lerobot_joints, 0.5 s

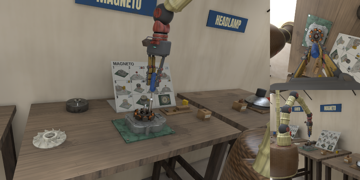R joints -44 11 16 103 0 50 93, 414 366 228, 0 0 -100, 76 65 0, 25. Torso joints 265. Base. Camera -292 526 405, 95 -10 -30, -8 -99 10
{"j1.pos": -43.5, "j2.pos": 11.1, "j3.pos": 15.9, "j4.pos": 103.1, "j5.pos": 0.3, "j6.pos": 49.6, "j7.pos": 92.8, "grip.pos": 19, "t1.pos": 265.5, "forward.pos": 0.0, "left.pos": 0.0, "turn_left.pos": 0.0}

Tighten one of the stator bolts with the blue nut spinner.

{"j1.pos": -43.6, "j2.pos": 10.5, "j3.pos": 16.5, "j4.pos": 103.2, "j5.pos": 0.6, "j6.pos": 49.0, "j7.pos": 152.8, "grip.pos": 10, "t1.pos": 265.5, "forward.pos": 0.1, "left.pos": -0.1, "turn_left.pos": 0.0}
